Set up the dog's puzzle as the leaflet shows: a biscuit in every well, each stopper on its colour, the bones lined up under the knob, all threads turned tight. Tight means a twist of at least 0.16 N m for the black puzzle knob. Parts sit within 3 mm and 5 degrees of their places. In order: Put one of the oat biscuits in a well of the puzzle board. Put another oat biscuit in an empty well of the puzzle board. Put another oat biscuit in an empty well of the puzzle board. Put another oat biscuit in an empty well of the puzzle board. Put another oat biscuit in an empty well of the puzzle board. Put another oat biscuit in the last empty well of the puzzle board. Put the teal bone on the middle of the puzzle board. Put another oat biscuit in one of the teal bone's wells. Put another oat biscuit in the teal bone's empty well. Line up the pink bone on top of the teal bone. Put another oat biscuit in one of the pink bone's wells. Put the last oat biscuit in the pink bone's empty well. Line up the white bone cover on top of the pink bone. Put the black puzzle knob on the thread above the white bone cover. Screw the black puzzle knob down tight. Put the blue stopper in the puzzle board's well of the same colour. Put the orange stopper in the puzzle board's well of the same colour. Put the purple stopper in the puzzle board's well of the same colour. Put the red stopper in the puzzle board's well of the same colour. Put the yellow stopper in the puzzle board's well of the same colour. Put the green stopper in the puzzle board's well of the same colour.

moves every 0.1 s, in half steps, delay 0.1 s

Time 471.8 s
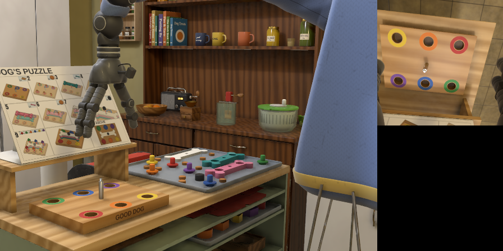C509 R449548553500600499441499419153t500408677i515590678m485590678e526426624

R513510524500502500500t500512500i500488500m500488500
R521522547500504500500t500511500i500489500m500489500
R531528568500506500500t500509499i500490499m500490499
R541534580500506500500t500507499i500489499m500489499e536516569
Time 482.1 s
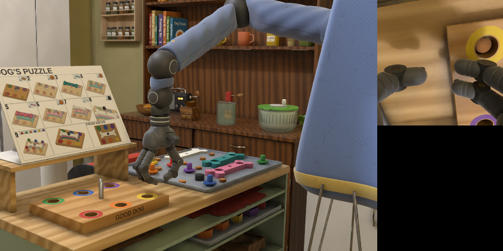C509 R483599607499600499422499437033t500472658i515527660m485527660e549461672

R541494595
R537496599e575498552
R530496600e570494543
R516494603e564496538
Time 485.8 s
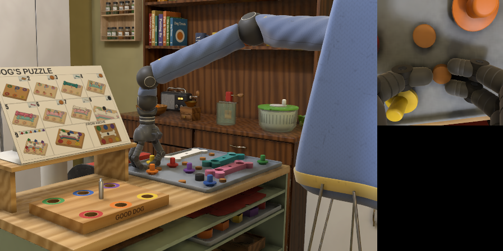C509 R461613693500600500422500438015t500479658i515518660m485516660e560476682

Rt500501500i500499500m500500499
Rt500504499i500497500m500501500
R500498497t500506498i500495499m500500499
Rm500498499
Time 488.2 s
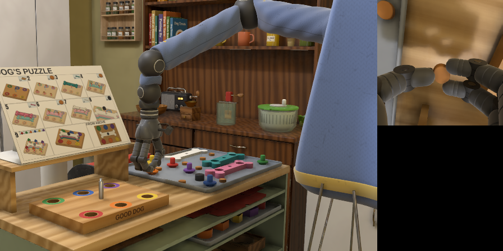C509 R462599626501600500456500410011t500482658i515516660m485514659e548462671

R412494430500484503500
R416496431501484501500
R423500435501484501500
R443512452501488501500
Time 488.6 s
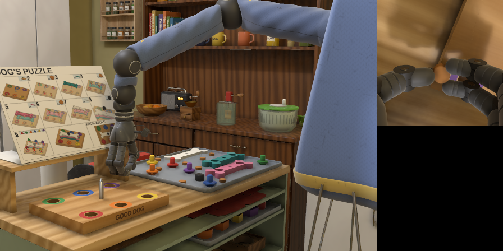C509 R445599613501600500466500406011t500482658i515516660m485514659e531464655

R469520472500494503500e469522469
R489514489e486512486
R497504497e494506494
Re497508497
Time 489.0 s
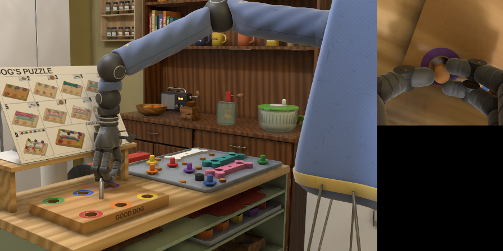C509 R439602609500600500470500405011t500482658i515516660m485514659e528466651

hold
hold
R500508497
R500518497
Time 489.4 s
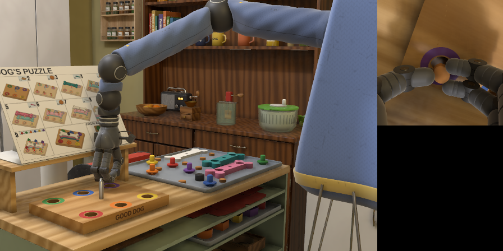C509 R439602608499600500470500405011t500482658i515516660m485514659e528467651

R500514497
hold
hold
hold
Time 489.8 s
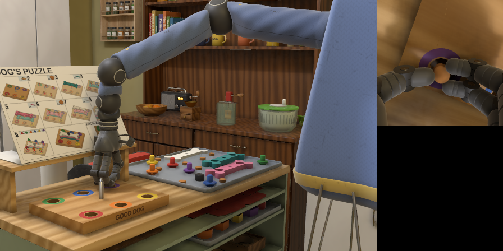C509 R439605608499600500469500405011t500482658i515516660m485514659e527468651

hold
R500498497501498499500t500503499i500496498
Rt500501500i500499500m500499500
R500498497500498500500t500499500i500501500m500501500
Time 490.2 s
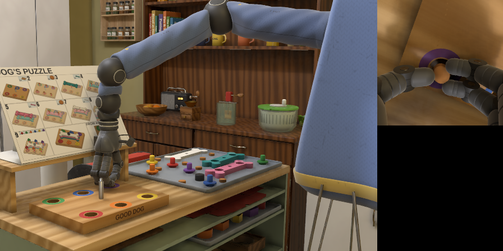C509 R439605608500600500470500404011t500481658i515516660m485514660e527468650

Rt500498500i500502500m500502500
Rt500496500i500503500m500504500
Rt500495500i500504500m500505500
Rt500491500i500509499m500511500
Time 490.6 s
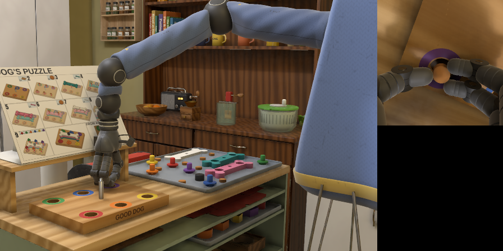C509 R439605608500600500471500404020t500477658i515520660m485518660e527468651

Rt500494500i500507500
Rt500497500i500505500
hold
R504494499
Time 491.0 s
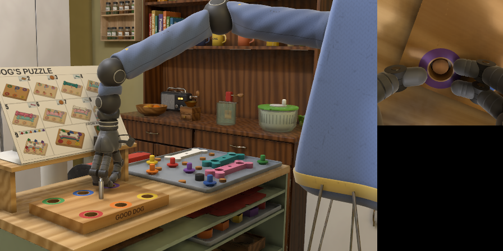C509 R439605608500600500471500404032t500472658i515526660m485526660e527468651

R514478500500498500500
R528464506500494500500
R561468515500486500500
R592484524500478500500
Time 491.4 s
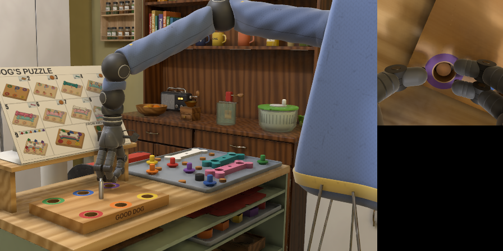C509 R446600610499600500476500403032t500472658i515526660m485527660e533463656

R605496530500474500500e563474559
R601496538501474499500
R591496553500470497500
R575496572500464497500
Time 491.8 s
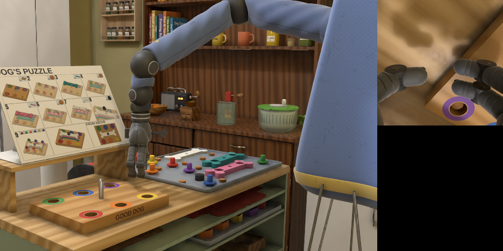C509 R467599619499600500496500400032t500472658i515526660m485527660e547457669

R554494590500462497500e564482546
R536494600499462499500e555480535
R517494605499462499500e553502538
R508494609501462499500e548522539
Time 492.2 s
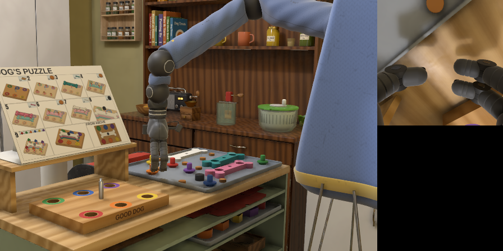C509 R475599641499600499525500403032t500472658i515526660m485527660e561454678

R498494607501464499500e543532537
R493494606501466499500e533534530
R489494608503466500500e523524520
R488492606501466501500e523528520
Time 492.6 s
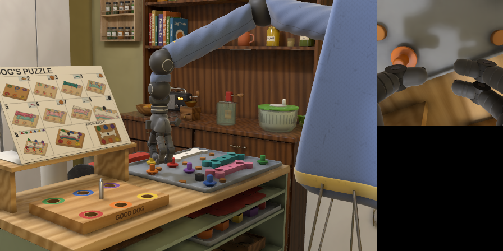C509 R474598665500600499550499413032t500472658i515526660m485527660e569459685

R489494602501466501500e514526514
R492498599503468500500e507526510
R492508571503476500500e500538508
R495518540503486500500e499540507
